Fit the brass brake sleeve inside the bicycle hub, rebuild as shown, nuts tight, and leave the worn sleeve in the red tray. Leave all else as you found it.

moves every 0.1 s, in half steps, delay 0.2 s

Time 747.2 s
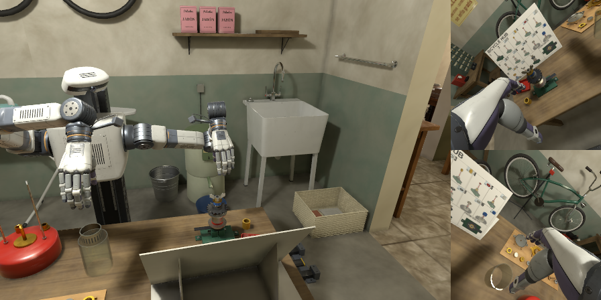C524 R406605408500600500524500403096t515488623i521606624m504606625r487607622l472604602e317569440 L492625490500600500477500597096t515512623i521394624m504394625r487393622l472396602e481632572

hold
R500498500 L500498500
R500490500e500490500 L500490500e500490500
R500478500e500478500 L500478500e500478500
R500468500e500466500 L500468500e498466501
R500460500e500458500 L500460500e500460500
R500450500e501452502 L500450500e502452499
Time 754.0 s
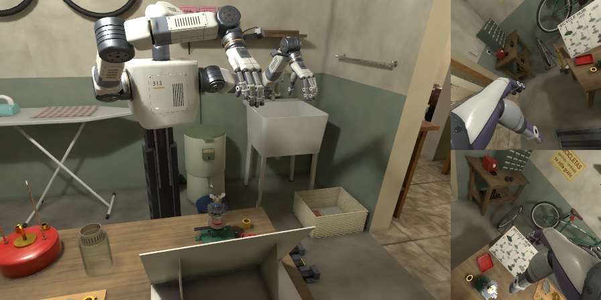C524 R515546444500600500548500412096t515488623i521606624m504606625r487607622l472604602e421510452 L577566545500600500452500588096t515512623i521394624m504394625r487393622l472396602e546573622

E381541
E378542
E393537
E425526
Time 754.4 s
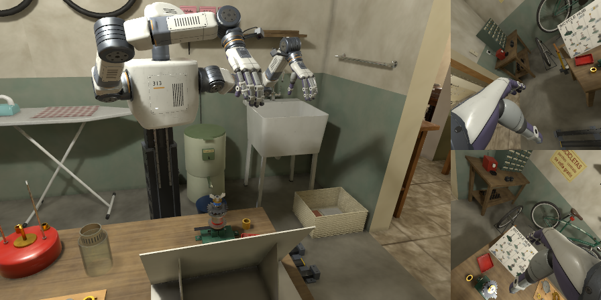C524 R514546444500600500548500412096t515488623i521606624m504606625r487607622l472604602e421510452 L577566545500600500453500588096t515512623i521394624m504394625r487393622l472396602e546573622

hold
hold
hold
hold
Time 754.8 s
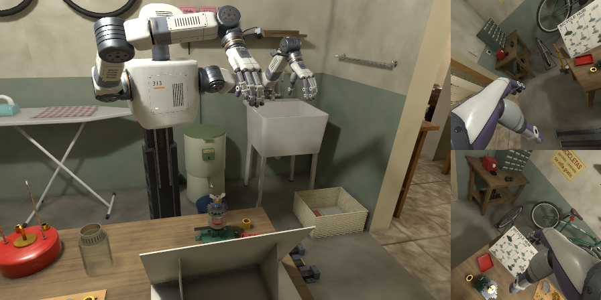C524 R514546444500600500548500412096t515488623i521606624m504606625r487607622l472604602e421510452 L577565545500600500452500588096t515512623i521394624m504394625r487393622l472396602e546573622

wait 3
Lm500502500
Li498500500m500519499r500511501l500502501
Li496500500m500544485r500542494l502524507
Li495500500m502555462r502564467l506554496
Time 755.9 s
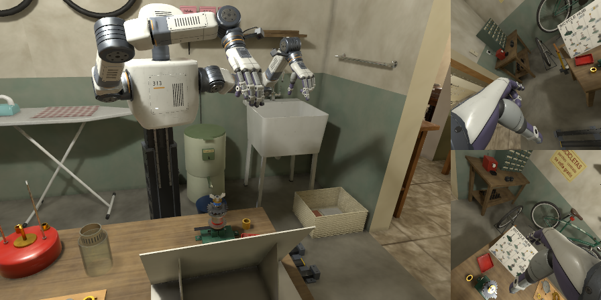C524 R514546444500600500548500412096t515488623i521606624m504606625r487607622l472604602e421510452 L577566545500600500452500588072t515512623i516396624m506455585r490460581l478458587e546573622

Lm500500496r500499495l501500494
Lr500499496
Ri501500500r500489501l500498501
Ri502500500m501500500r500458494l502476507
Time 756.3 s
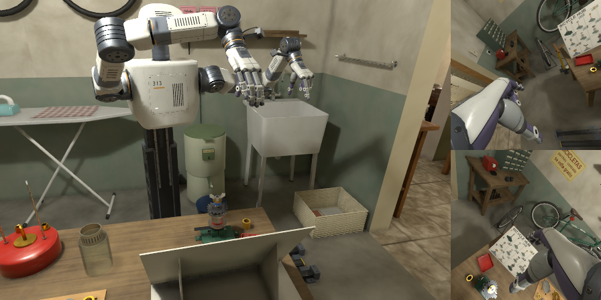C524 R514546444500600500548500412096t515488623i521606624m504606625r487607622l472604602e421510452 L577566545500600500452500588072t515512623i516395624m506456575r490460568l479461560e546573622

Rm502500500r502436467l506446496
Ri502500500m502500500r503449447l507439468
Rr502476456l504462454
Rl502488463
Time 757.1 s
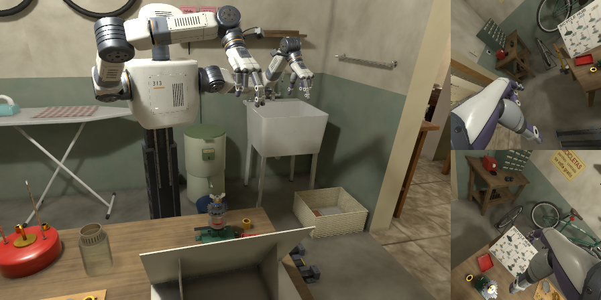C524 R514546444500600500548500412096t515488623i524605624m506606625r490539570l478539561e421510452 L577566545500600500453500588072t515512623i516394624m506456575r490460567l479461559e546573622

R436544475506504487500r500500499
R413558466509506482500t500499500
R403564460510506480500
R400568460510506480500
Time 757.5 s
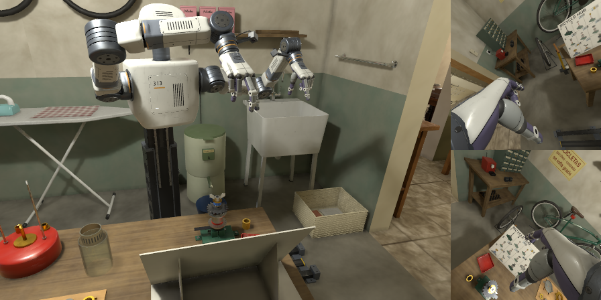C524 R507552441506600502546499411096t515490624i524603625m506605625r490540567l479539559e408514444 L577566545500600500453500588072t515512623i516394624m506456575r490460567l479461559e546573622

R403568463510506480500
R402570464509506482500
R405568464509506482500
R402570461509506482500
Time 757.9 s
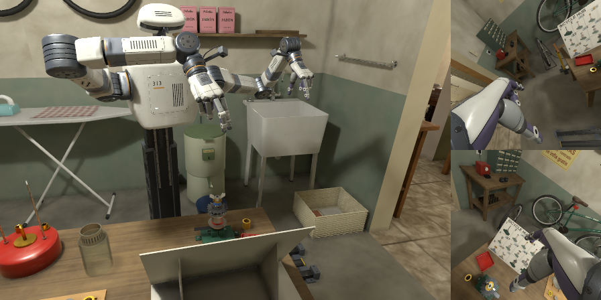C524 R489565434520598508542498409096t515489624i524602626m506605625r490540566l479539559e383524435 L577565545500600500453500588072t515512623i516394624m506456575r490460567l479461559e546573622

R402570461509506482500
R402570461509506482500e375562518
R403570462509504482500
R403568463509504482500
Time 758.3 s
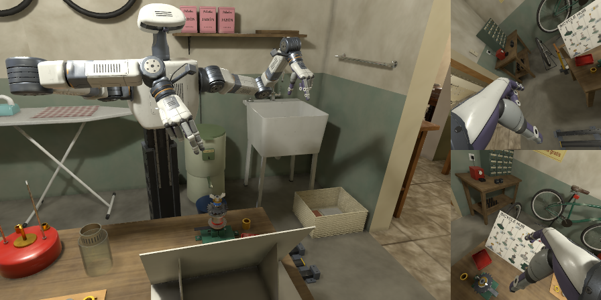C524 R470578427532594512538498408096t515489624i524602626m506605625r490540566l479539559e359537435 L577565545500600500453500588072t515512623i516394624m506456575r490460567l479461559e546573622

R403568463508506484500
R403568463508506484500
R403570462509506482500
R407568465507506481500
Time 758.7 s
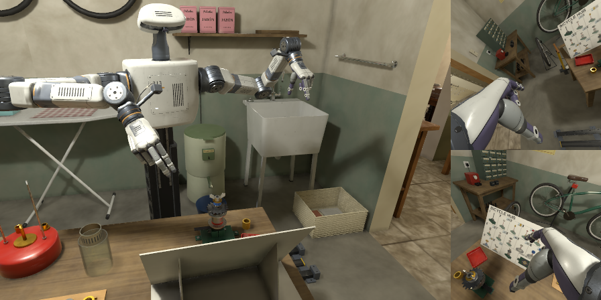C524 R452591420544589516535499406096t515489624i524602626m506605625r490540566l479539559e336549444 L577565545500600500453500588072t515512623i516394624m506456575r490460567l479461559e546573622

R426562472507504485500
R457554483
R484538492
R497520498500500500500
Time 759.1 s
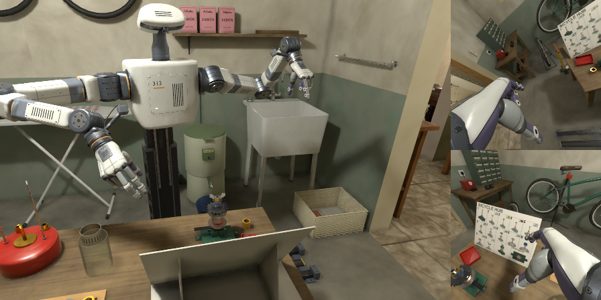C524 R436603414554582518532500405096t515489624i524602626m506605625r490540566l479539559e323554454 L577565545500600500453500588072t515512623i516394624m506456575r490460567l479461559e546573622

hold
hold
hold
hold
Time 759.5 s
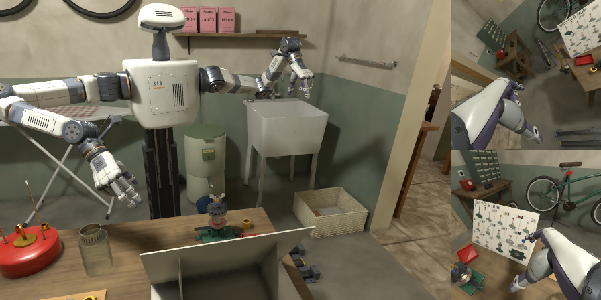C524 R435607413554582518532500405096t515489624i524602626m506605625r490540566l479539559e323555455 L577566545500600500452500588072t515512623i516394624m506456575r490460567l479461559e546573622

hold
hold
hold
hold
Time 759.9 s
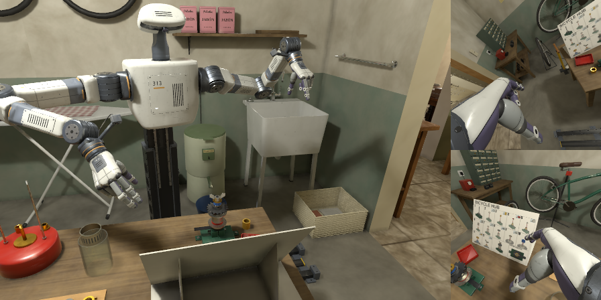C524 R435607413554582518532500405096t515489624i524602626m506605625r490540566l479539559e323555455 L577566545500600500453500588072t515512623i516394624m506456575r490460567l479461559e546573622

L500502500
L500504500499498502500
L501510498500496504500
L501514498499496506500e499510497
L502520497500494507500e500516496
Re501494498 L501526494499492509500e500522493
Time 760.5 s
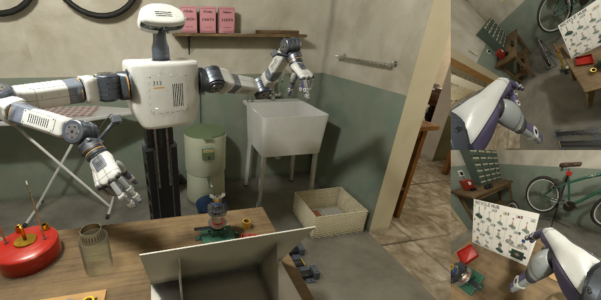C524 R435607413554582518532500405096t515489624i524602626m506605625r490540566l479539559e323555455 L577567544498600500451499587072t515512623i516394624m506456575r490460567l479461559e545574622

L501530491500490512500e499526490
L499536490499490513500e498528487
L497540486498490515500e497530489
L495546481498488515500e497530489
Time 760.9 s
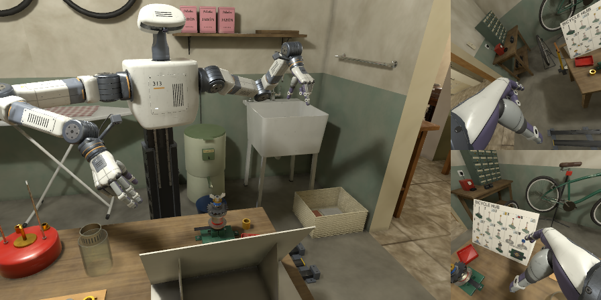C524 R435607413554582518532500405096t515489624i524602626m506605625r490540566l479539559e323554454 L577572543492600499447496585072t515512623i516394624m506456575r490460567l479461559e545578620

L494548475499488518500e500536481
L490550470499488518500e500538477
L487554464499488521500e502542471
L482556456499490521500e502544466
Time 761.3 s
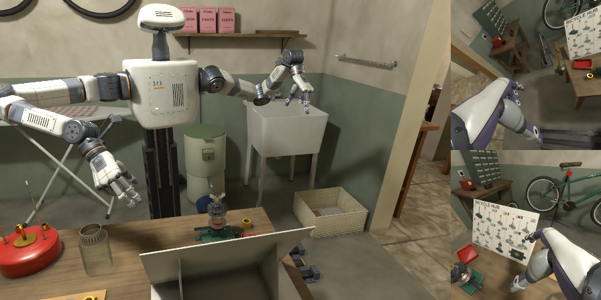C524 R435607413554582518532500405096t515489624i524602626m506605625r490540566l479539559e323554455 L575581539481598497441491580072t515512623i516394624m506456575r490460567l479461559e545585617

L477556449499490521500e503544460
L472554441499492521500e504544455
L465552434499492521500e503546448
L460548427501494522500e507542441
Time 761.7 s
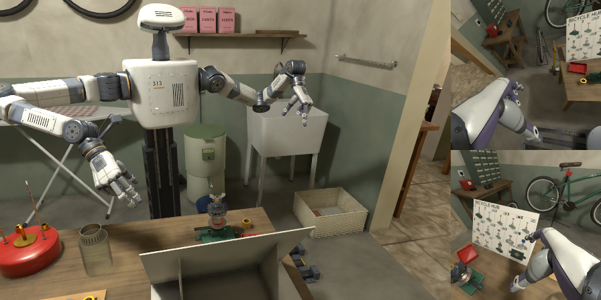C524 R435607413554582518532500405096t515489624i524602626m506605625r490540566l479539559e323554454 L571591530468594495437483576072t515512623i516394624m506456575r490460567l479461559e546593610

L453544420502496520500e509540435
L447540414501498517500e509534431
L438534409503500514500e510532426
L433528406504502512500e511526420
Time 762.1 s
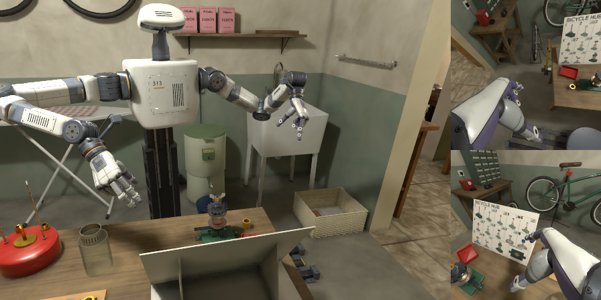C524 R435607413554582518532500405096t515489624i524602626m506605625r490540566l479539559e323554454 L563600516455589494438473574072t515512623i516394624m506456575r490460567l479461559e547601598

L429520405504502509500e510522415
L424514405503504507500
L419508406504506505500
R500500500 L417502412504506500500e511498408
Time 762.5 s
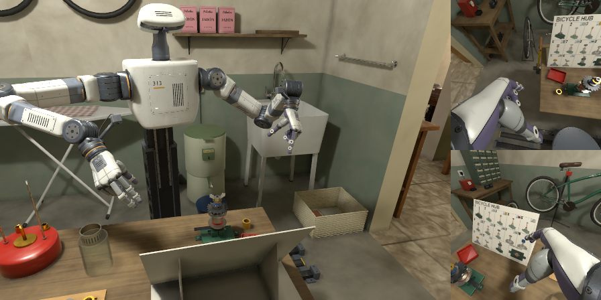C524 R435607413554582518532500405096t515489624i524602626m506605625r490540566l479539559e323554454 L549605498448586497441467573072t515512623i516394624m506456575r490460567l479461559e549605581

L415498416505506496500e511492408
L414494422502506492500e511484413
L415492428503506490500e509478412
L417490436503506488500e508470414
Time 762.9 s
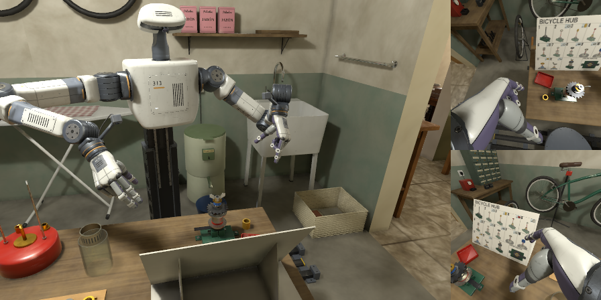C524 R435607413554582518532500405096t515489624i524602626m506605625r490540566l479539559e323554454 L533605481449586502444465575072t515512623i516394624m506456575r490460567l479461559e552604563

L422488443502506485500e506464417
L427490451501504482500e506460421
L431490456500504481500e503456425
L438492463498504480500e501456433
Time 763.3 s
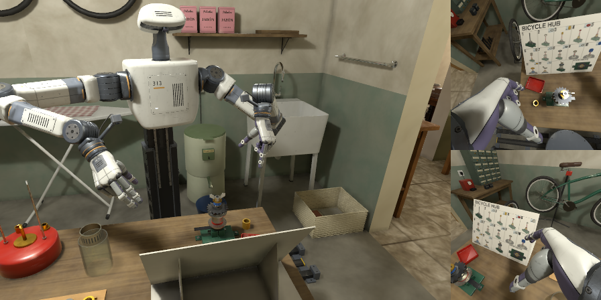C524 R435607413554582518532500405096t515489624i524602626m506605625r490540566l479539559e323554454 L518603469457590506444468576072t515512623i516394624m506456575r490460567l479461559e553597547

L445490467499504478500e501450437
L452492471497502477500e500448442
L461494476497500477500e501450449
L468496480496500479500e497452454
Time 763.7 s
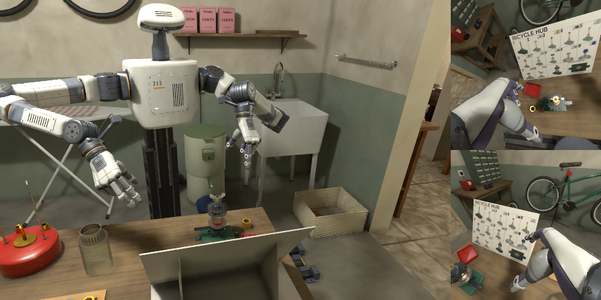C524 R435607413554582518532500405096t515489624i524602626m506605625r490540566l479539559e323554454 L507602462471595507442477578072t515512623i516394624m506456575r490460567l479461559e553588534

L473496483496500479500e497450458
L478496487495500481500e496454465
L483496490494500482500e496460472
L486496492495500485500e496464476
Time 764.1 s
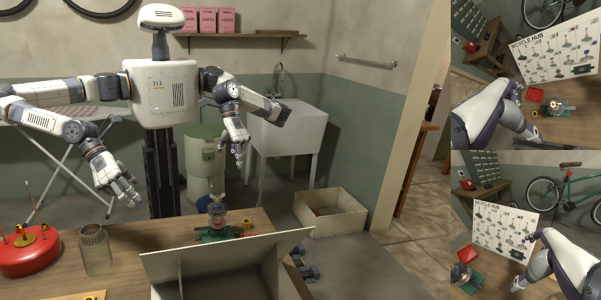C524 R435607413554582518532500405096t515489624i524602626m506605625r490540566l479539559e323554454 L501601458485599504439487578072t515512623i516394624m506456575r490460567l479461559e552578526

L491498492497500486500e496468479
L492498493497500489500e494470480
L496500495496500491500e496480488
L498498496497500493500
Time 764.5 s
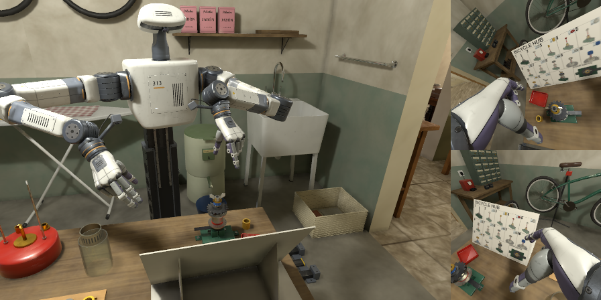C524 R435607413554582518532500405096t515489624i524602626m506605625r490540566l479539559e323554454 L499601456496600501438496578072t515512623i516394624m506456575r490460567l479461559e552572521

L499500497499500495500
hold
L500500500
hold
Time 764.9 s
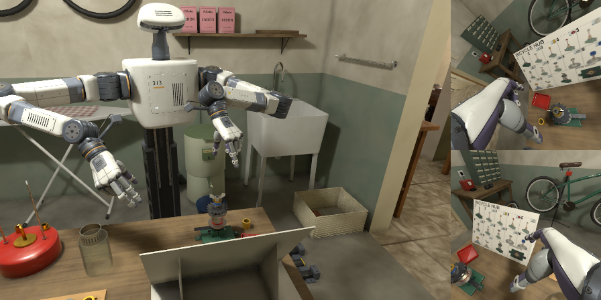C524 R435607413554582518532500405096t515489624i524602626m506605625r490540566l479539559e323554454 L499601455500600500438500578072t515512623i516394624m506456575r490460567l479461559e551570520

hold
hold
L500524500t500491502i500509502
L500548500t500488501i500511501e502518508
L500570500t500488501i500513501e502528513
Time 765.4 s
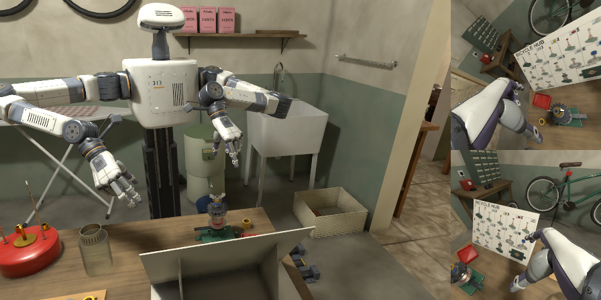C524 R435607413554582518532500405096t515489624i524602626m506605625r490540566l479539559e323554454 L499601455500600500438500578070t515511624i516397624m506456575r490460567l479461559e551571520

L500572500t500489500i500511500e502534515
L500568500t500490500i500506500e499534513
L500556500t500496500i500505500e498526511
L500534500t500496500i500504500
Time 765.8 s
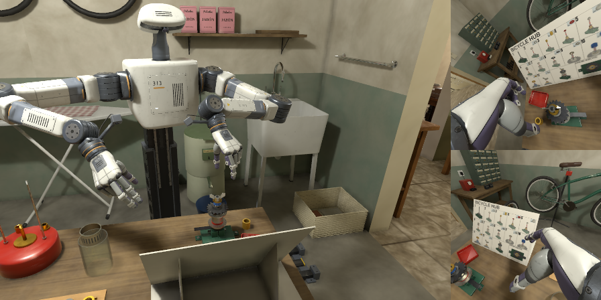C524 R435607413554582518532500405096t515489624i524602626m506605625r490540566l479539559e323554454 L499615455500600500438500578046t515495625i516412625m506456575r490460567l479461559e551577523

Lt500495500i500506500m500500499r500500499
Lt501481498i501519498m500500497r500500497l500499498
L500500500t500496500i500505500m500500499r500500499l500499500
Lt499504500i499495500m500500501l500500501
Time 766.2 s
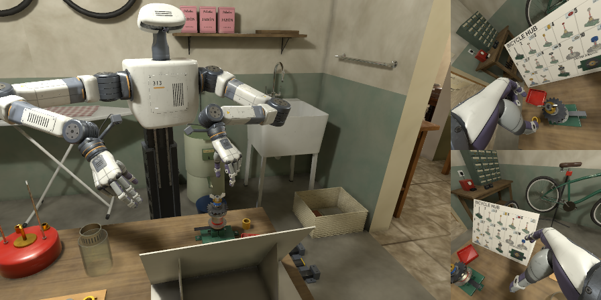C524 R435607413554582518532500405096t515489624i524602626m506605625r490540566l479539559e323554454 L499619455500600500438500578034t515487624i516421625m506456574r490460566l479461559e551579524

Lr500500501
hold
Lt500502500
hold
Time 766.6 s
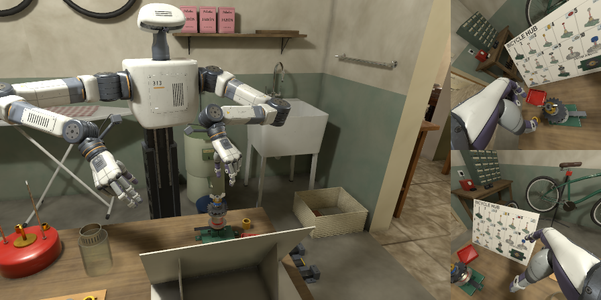C524 R435607413554582518532500405096t515489624i524602626m506605625r490540566l479539559e323554454 L499620455500600500438500578040t514491624i515416625m506456574r490460566l479461560e551579524

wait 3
L484508507
L464518513
L440530522
L432534524
L433540525
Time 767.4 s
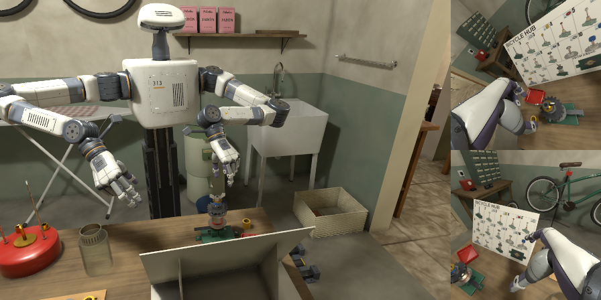C524 R435607413554582518532500405096t515489624i524602626m506605625r490540566l479539559e323554454 L494622457500600500438500578040t515491625i515416625m506456574r490460566l479461560e548582521

L449538518
L471538513e482520491
L488534500e492512498
L495524478e492506493
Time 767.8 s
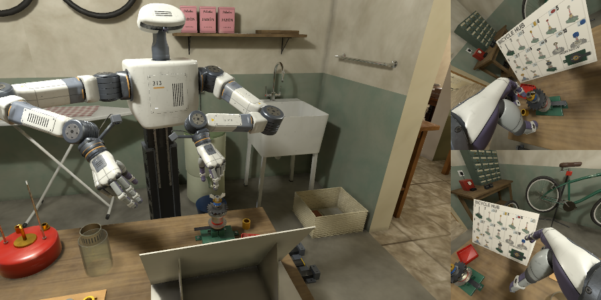C524 R435607413554582518532500405096t515489624i524602626m506605625r490540566l479539559e323554454 L483629461500600500438500578040t515491625i515416625m506456574r490460566l479461560e542588517

L495510457501502503500e489496484
L514500450499504502500
L534500455500506500500
L555500479500506500500i501497500
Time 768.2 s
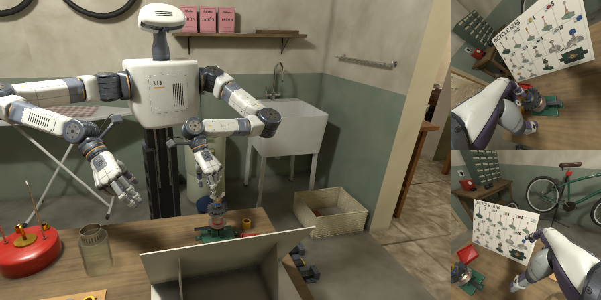C524 R435607414554582518532500405096t515489624i524602626m506605625r490540566l479539559e323554454 L482633457500600500438500579039t515491625i514418625m506456574r490460566l479461560e541587515

L559498507i500496500
L547498538500504500500i500496500
L525498555500504500500i499496500
L494500557500506500500e517500526
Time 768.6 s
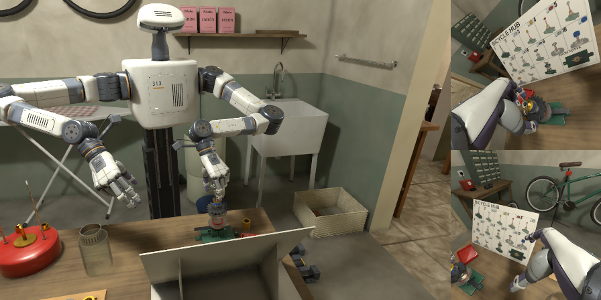C524 R435607413554582518532500405096t515489624i524602626m506605625r490540566l479539559e323554454 L491633454500600500441500581040t515491625i516417625m506456574r490460566l479461560e547585522

L468500546e499506502
L450500521500504500500e478510475
L444500496500504500500i500504500e466512460
L454500468500506500500i501505501
